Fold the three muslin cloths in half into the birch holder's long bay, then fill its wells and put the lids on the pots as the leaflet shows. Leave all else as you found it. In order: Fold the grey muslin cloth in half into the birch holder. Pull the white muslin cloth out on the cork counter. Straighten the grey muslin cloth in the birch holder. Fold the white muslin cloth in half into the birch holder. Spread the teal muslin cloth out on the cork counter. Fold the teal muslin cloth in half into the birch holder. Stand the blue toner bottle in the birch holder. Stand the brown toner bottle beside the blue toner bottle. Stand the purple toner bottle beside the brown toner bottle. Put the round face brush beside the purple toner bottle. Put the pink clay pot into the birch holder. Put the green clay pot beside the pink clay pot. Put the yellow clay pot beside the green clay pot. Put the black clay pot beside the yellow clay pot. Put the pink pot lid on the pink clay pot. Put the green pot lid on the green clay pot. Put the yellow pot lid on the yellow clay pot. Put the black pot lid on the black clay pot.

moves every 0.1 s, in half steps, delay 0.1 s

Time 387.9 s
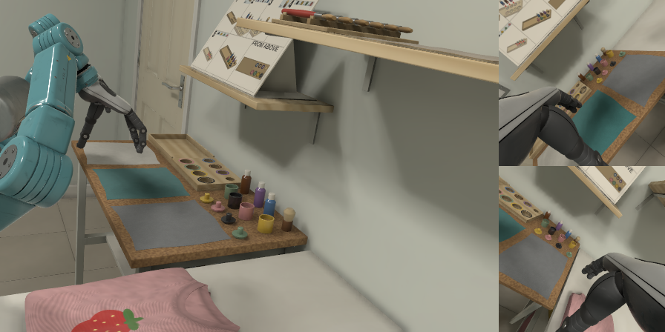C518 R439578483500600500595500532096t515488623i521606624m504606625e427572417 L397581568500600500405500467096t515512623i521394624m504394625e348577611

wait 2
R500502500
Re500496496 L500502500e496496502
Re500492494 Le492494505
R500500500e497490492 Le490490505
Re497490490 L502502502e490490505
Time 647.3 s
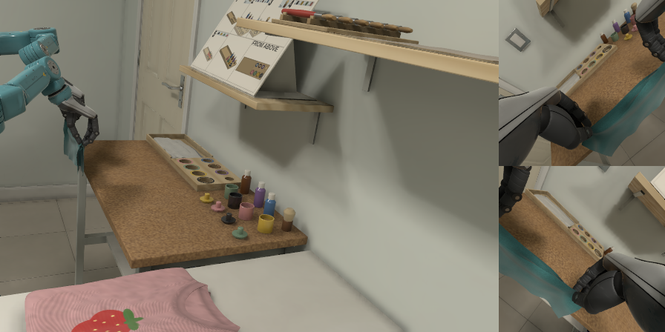C518 R392607572500600500588500548000t515543622i521555625m504556624e368573488 L369604615500600500412500452000t516459623i521446625m504448624e323552672

R474502552 L476500550
R474500552 L476500550500498502500
R476500552 L476498552
R476502552 L474498552
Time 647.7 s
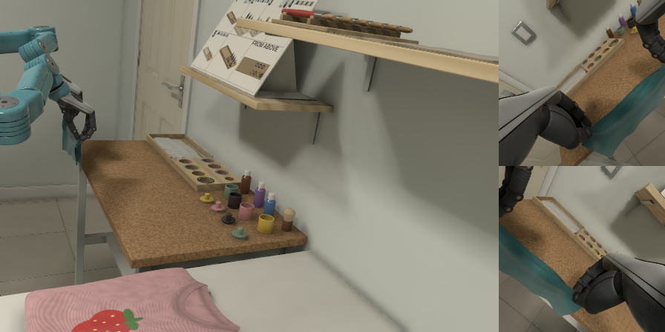C518 R387607583500600500588500548000t515543622i521555625m504556624e377578501 L363604625500600500412500452000t516459623i521446625m504448624e317552683

R474504550 L474502550
R474506550 L476504550
R476514550e519510563 L476510550e461502545
R476518548500498500500 L476516550e461504541
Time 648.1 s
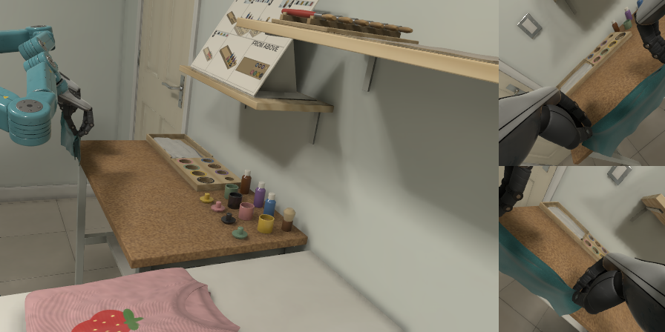C518 R381608594500600500588500548000t515543622i521555625m504556624e382582516 L358604636500600500412500452000t516459623i521446625m504448624e310553693

R477524546 L476520548
R477528544e506510552 L475526544
R477534542e505502546 L477528542
R479534538e503504542 L481528538
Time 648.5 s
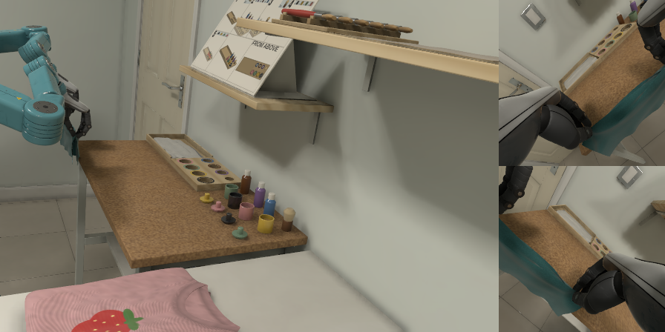C518 R376613604500600500587500549000t515543622i521555625m504556624e385584528 L353608646500600500412500452000t516459623i521446625m504448624e301555701

R480530534 L482526531
R486526527 L486522525
R490520521 L490516521
R491514515 L493510515
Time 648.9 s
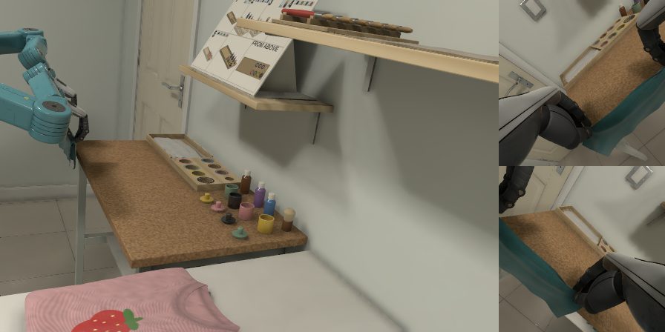C518 R372620612500600500587500549000t515543622i521555625m504556624e385587537 L349614654499600500412500452000t516459623i521446625m504448624e293559707

hold
L498502502
R500500500
hold
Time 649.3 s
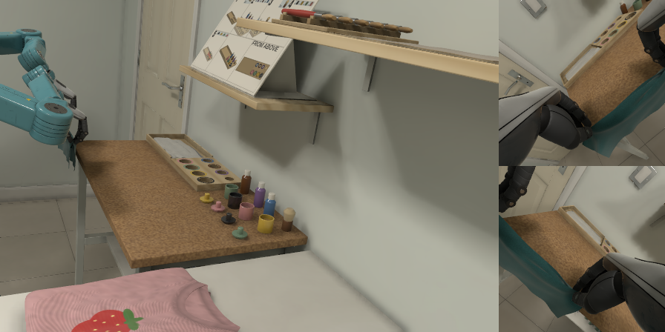C518 R371621613500600500587500549000t515543622i521555625m504556624e384587538 L348615655499600500412500452000t516459623i521446625m504448624e292560708

hold
hold
L502500500
hold
L502500500500500498500
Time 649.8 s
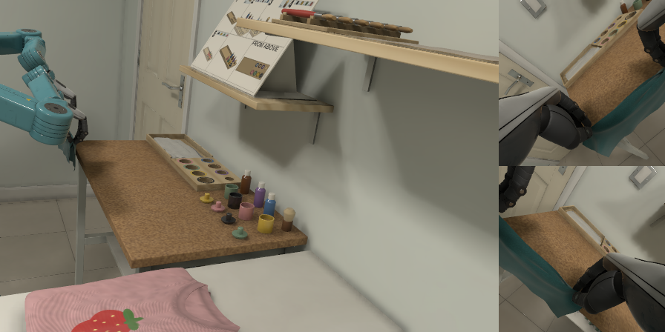C518 R371621613500600500587500549000t515543622i521555625m504556624e384587538 L348615655499600500412500452000t516459623i521446625m504448624e293560708

hold
hold
hold
hold
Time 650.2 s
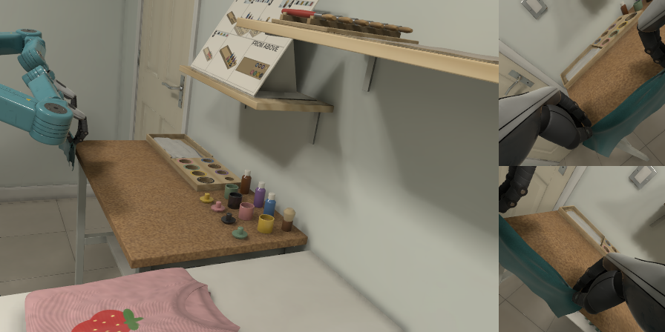C518 R371621613500600500587500549000t515543622i521555625m504556624e384587538 L348615655500600500412500452000t516459623i521446625m504448624e292560708

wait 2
R504500502 L504500504
R508500503 L508500505
R515502507 L515502507
R519502509 L519502511
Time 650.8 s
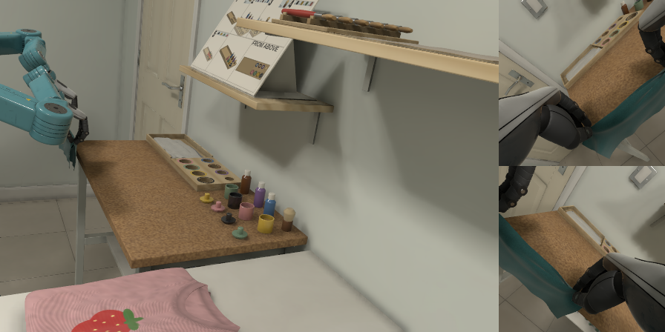C518 R372621614500600500587500549000t515543622i521555625m504556624e384587538 L349615656500600500412500452000t516459623i521446625m504448624e292560708

R523502512500502500500 L523502514
R527502514 L525504516
R527504514 L529506516
R529506514 L529506516e504498498
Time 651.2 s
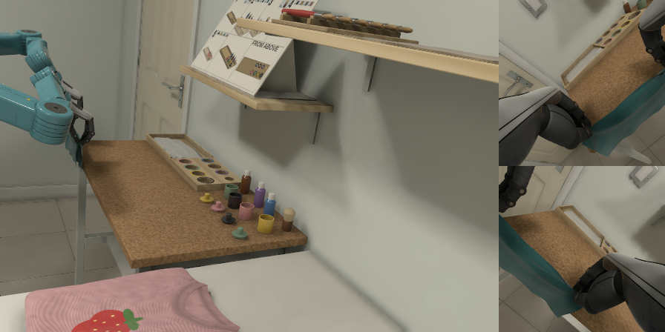C518 R377622616500600500588500548000t515543622i521555625m504556624e385587538 L354616659500600500412500452000t516459623i521446625m504448624e292561708

R529508516 L529508514500500500500
R527508514 L527510516
R519506511 L527512516
R511504507500500500500 L527512516
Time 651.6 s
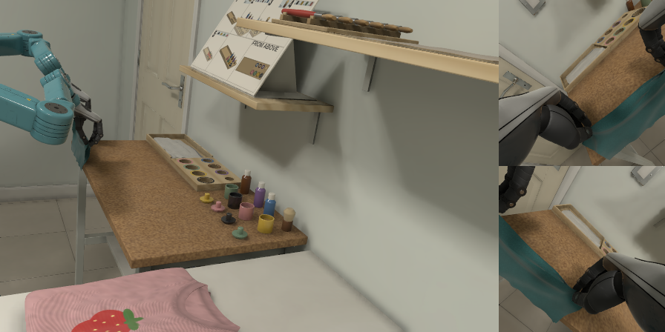C518 R383623619500600500588500548000t515543622i521555625m504556624e385587539 L360618662500600500412500452000t516459623i521446625m504448624e293562708

R513508507 L527514514
R521512510e500496502 L525516514
R523514512 L523518512
R521514510 L523520512
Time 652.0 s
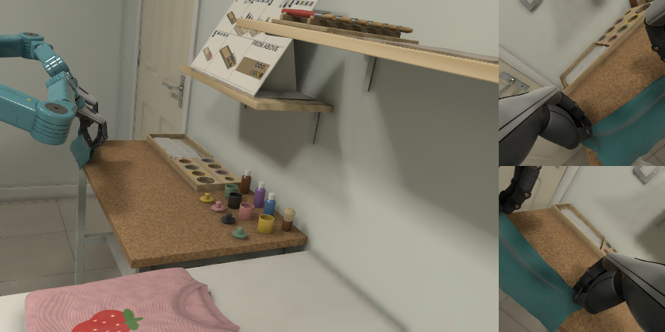C518 R386625621500600500588500548000t515543622i521555625m504556624e385587539 L365621665500600500412500452000t516459623i521446625m504448624e294563707

R517518509 L521524512
R517518507 L519526511
R515518507 L519526509
R513518507 L517528509
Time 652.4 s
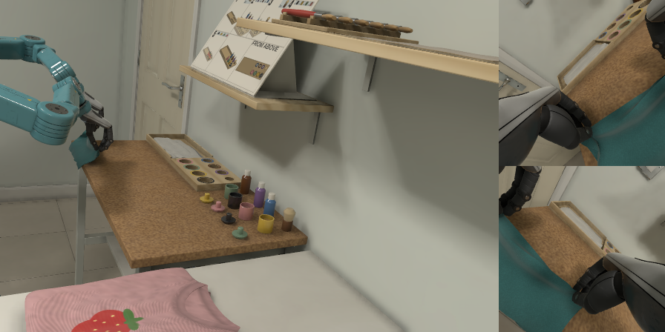C518 R390628623500600500588500548000t515543622i521555625m504556624e384588540 L370625667500600500412500452000t516459623i521446625m504448624e296566706

R511520507 L515530509e506510496
R510522505 L513528507
R508520503 L510526505
R506516502 L506524504
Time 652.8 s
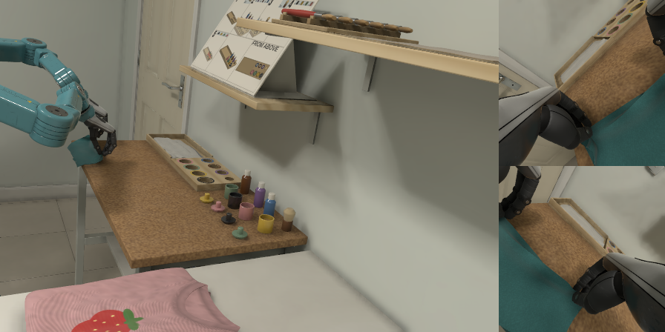C518 R392633625500600500588500548000t515543622i521555625m504556624e384590540 L373631669500600500412500452000t516459623i521446625m504448624e297568705

R502512502 L504516502
R502508502 L504510502
R502504502 L502506502
hold
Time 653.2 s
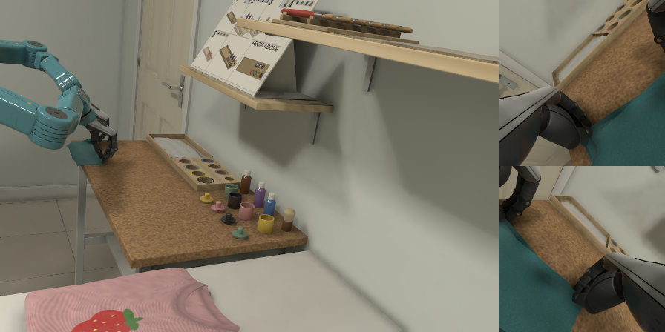C518 R393635625500600500588500548000t515543622i521555625m504556624e383591540 L374635670500600500412500452000t516459623i521446625m504448624e298571704

hold
R498500498 L498500498
R498502498
R496502498 L496502498
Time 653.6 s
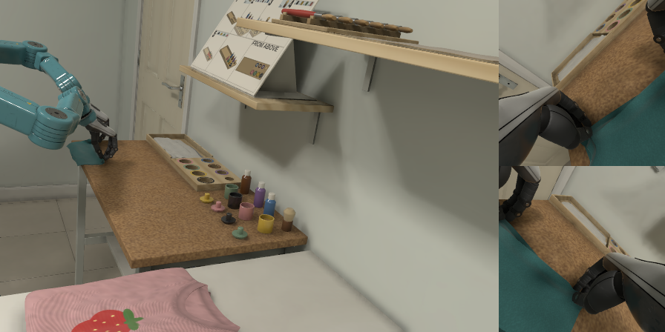C518 R393636625500600500588500548000t515543622i521555625m504556624e383591540 L374636670500600500412500452000t516459623i521446625m504448624e298571705

R494502498 L494502498
R492500497 L494502496
R492500497 L494500494
R494502496 L494500494
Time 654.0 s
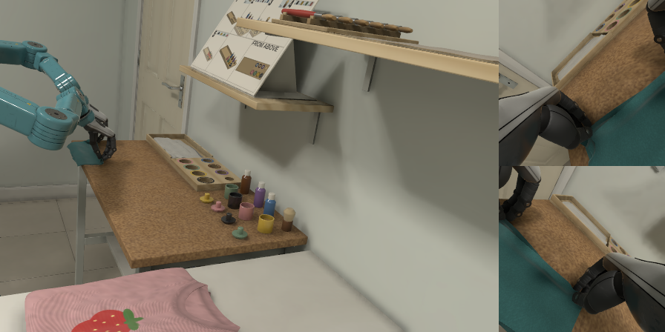C518 R391636624500600500588500548000t515543622i521555625m504556624e383592540 L373636669500600500412500452000t516459623i521446625m504448624e297571705

R494502496 L494502496
L496502498
R498500498 L496502498
hold
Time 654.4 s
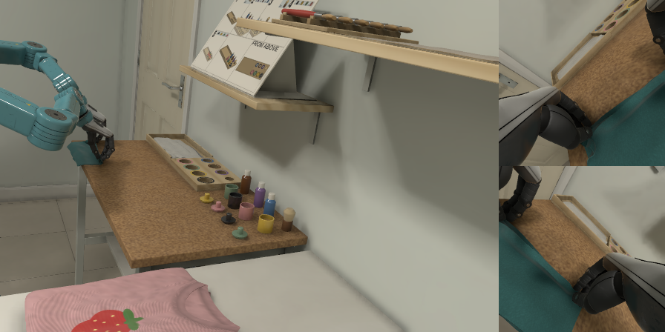C518 R391636624500600500588500548000t515543622i521555625m504556624e383592540 L372636668500600500412500452000t516459623i521446625m504448624e297572705

hold
hold
R498498500 L500494500
R498494500500498500500 L498488500
R498490500 L496482498
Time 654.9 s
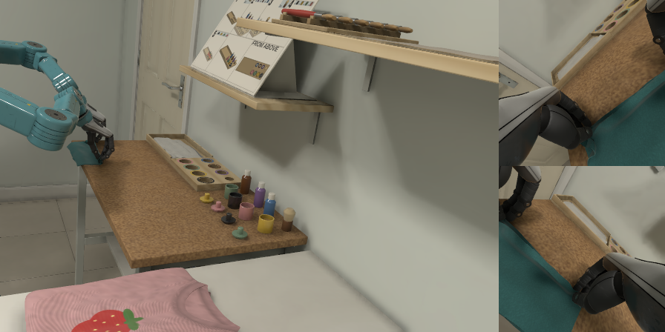C518 R390636624500600500588500548000t515543622i521555625m504556624e383592539 L372635668500600500412500452000t516459623i521446625m504448624e297571705

R500486498 L496478498
R498480498 L496470496
R496476498 L494466496e498474502
R492474497 L488464495
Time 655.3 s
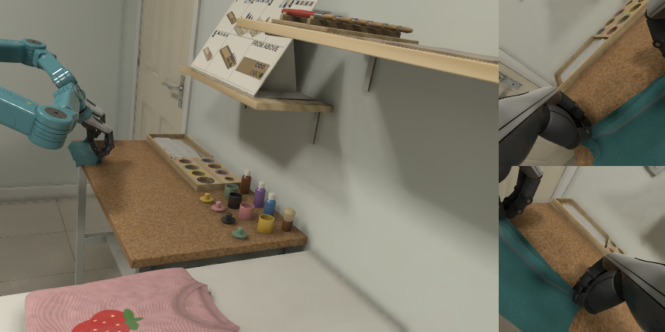C518 R390632623500600500587500549000t515543622i521555625m504556624e383591539 L371630668500600500412500452000t516459623i521446625m504448624e296569706

R487472493 L483466491
R483476491e506484498 L479472488
R481480489 L477474488
R483484489 L475476486
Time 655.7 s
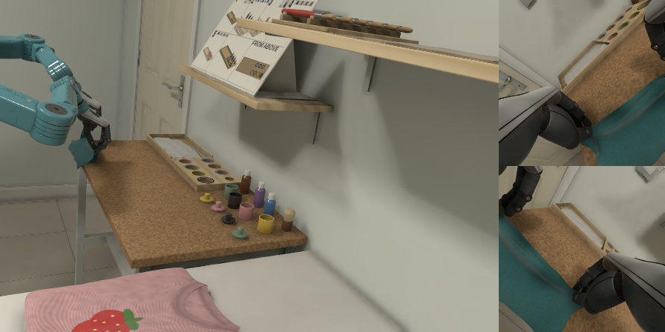C518 R386627622500600500587500549000t515543622i521555625m504556624e384587539 L366623665500600500412500452000t516459623i521447625m504448624e295564707

R483486491 L473480484
R477488488 L471484484
R473490484 L469486484
R471494484 L467490482
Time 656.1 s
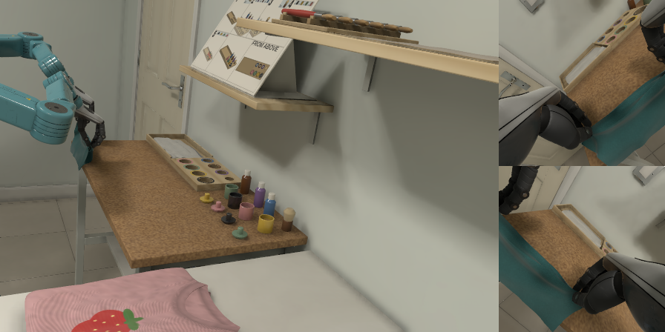C518 R383624619500600500587500549000t515543622i521555625m504556624e385587538 L361619662500600500412500452000t516459623i521447625m504448624e294563708

R473498486 L467496482
R475500486 L469500482e498494500
R475504486 L469502482e500494500
R477508488 L473508484
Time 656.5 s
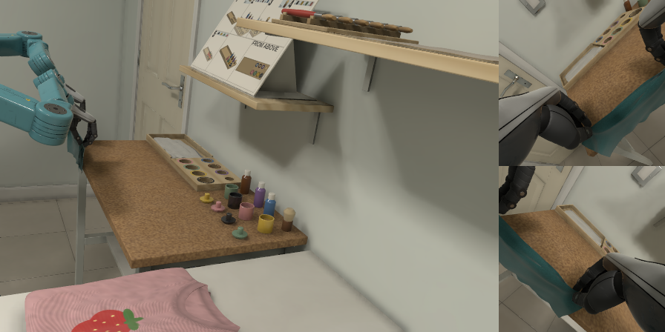C518 R377624616500600500587500549000t515543622i521555625m504556624e384588537 L354618659500600500413500452000t516459623i521447625m504448624e293562708

R483514491 L481514489
R492514495 L490514495
R494512496 L494512496
R498508498 L496508498
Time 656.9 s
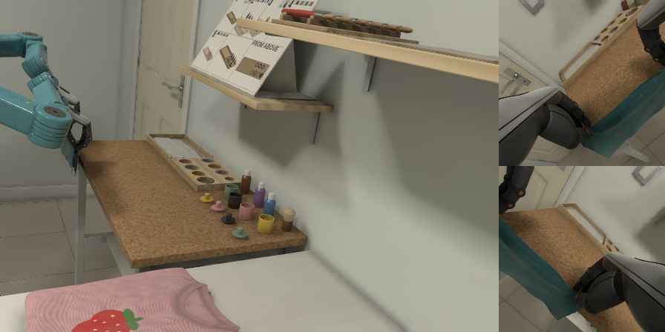C518 R374626614500600500587500549000t515543622i521555625m504556624e384590537 L350621656500600500412500452000t516459623i521447625m504448624e293563708

hold
hold
hold
hold
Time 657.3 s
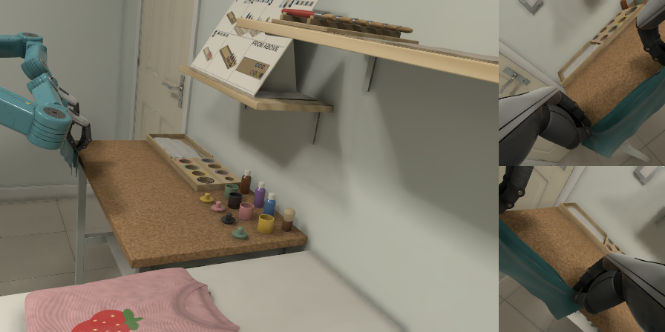C518 R374627614500600500587500549000t515543622i521555625m504556624e384590537 L350622656500600500412500452000t516459623i521447625m504448624e293563708

hold
R504498502 L504500502
R506498506 L510498505
R511496507 L515496507
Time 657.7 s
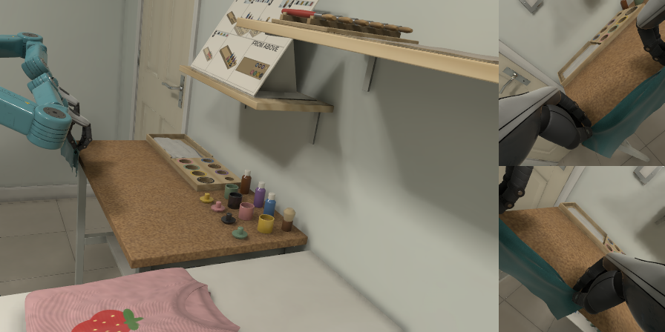C518 R374627615500600500587500549000t515543622i521555625m504556624e384590537 L351621657500600500412500452000t516459623i521447625m504448624e293563708

R515496509 L519496511
R521496510 L523496512
R525496512 L527498516
R525496514 L529500516
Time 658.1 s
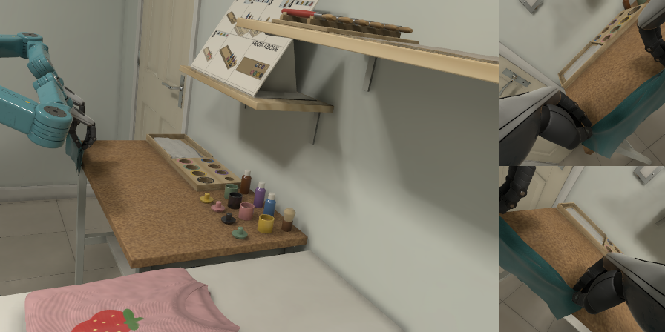C518 R378626617500600500587500549000t515543622i521555625m504556624e384589537 L356621659500600500412500452000t516459623i521447625m504448624e293563708

R523500514e502490504 L529504516
R521504512 L529508516
R521508510 L527510516
R521510510 L527514514e508502495
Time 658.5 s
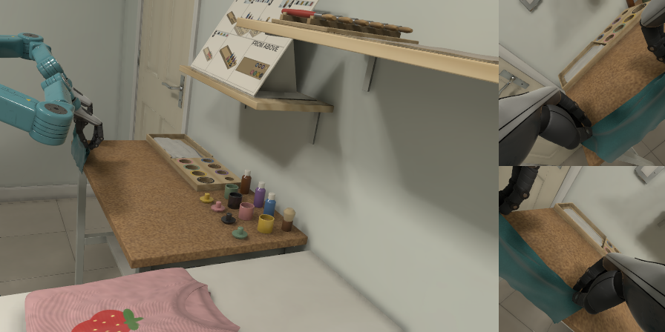C518 R383626619500600500587500549000t515543622i521555625m504556624e384588538 L361622663500600500412500452000t516459623i521447625m504448624e294564708

R519512511 L525518514
R517514509 L523520512
R515516509 L521522512
R515518507 L521524512
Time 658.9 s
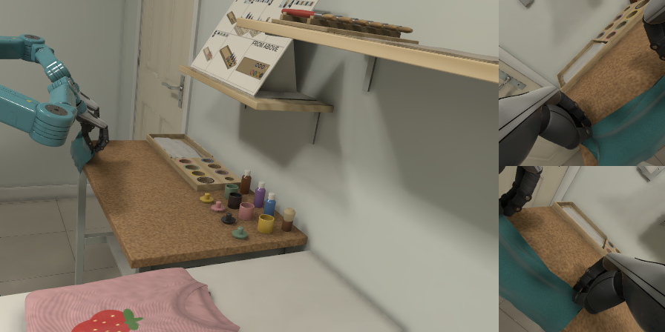C518 R387629622500600500587500549000t515543622i521555625m504555624e384589539 L367626666500600500412500452000t516459623i521447625m504448624e295566707

R515518507 L521526510
R513518507 L517528509
R511518507 L515528507
R508518503 L510526505
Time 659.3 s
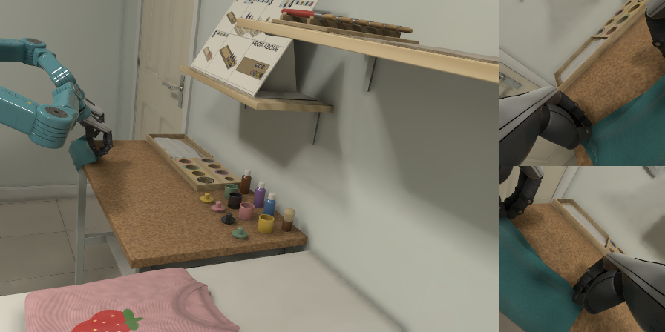C518 R389633623500600500587500549000t515543622i521555625m504555624e384590539 L370631668500600500412500452000t516459623i521447625m504448624e296568706

R506516502 L506524504
R504512502 L506516504
R504508502 L504512502
L502506502
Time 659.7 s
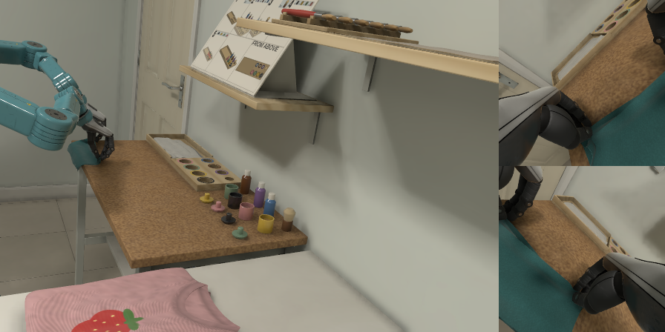C518 R391636624500600500587500549000t515543622i521555625m504555624e383592539 L372635668500600500412500452000t516459623i521447625m504448624e297571705

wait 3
L500500500
hold
hold
R502500502 L502500502
L504500502
R504500504 L506500504
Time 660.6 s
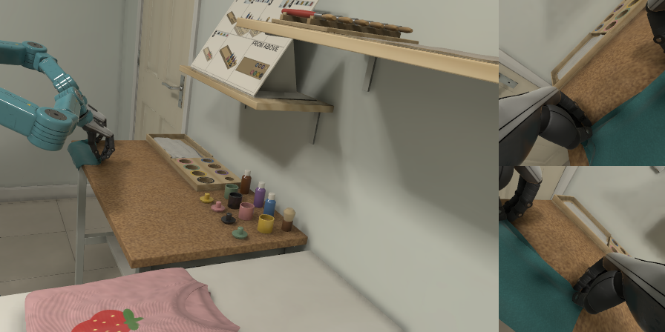C518 R391636624500600500587500549000t515543622i521555625m504555624e383592539 L372636669500600500412500452000t516459623i521447625m504448624e297572705

R504500504500502498500 L506500504
R504500504 L506500502
R504500502 L504500502
L504500502
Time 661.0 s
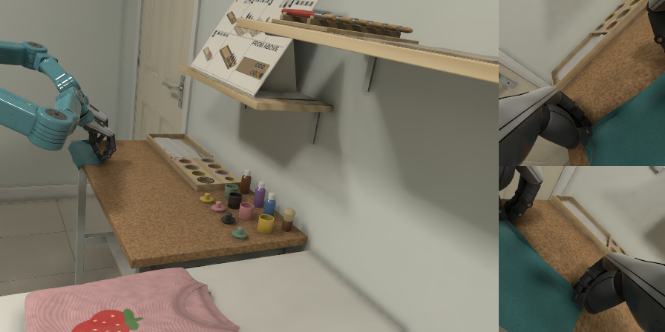C518 R392636625501600500588499548000t515543622i521555625m504555624e383592540 L373636669500600500412500452000t516459623i521447625m504448624e298572705

Le502492498
hold
R500502500
hold
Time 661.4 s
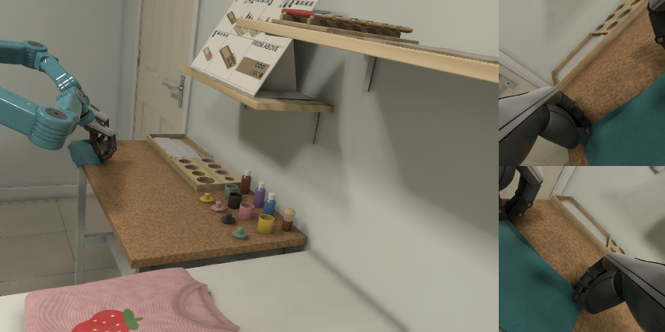C518 R392636625501600500588499548000t515543622i521555625m504555624e383591540 L374636670500600500412500452000t516459623i521447625m504448624e298571704

hold
hold
Rt501507497i499493497m500499499 Lt501492497i499506497m500501499
Rt501498500i500500499m500504500 Lt500501500i500499500m500495501
Rt500489502i500507500m500508501 Lt499509501i500491500m500489501
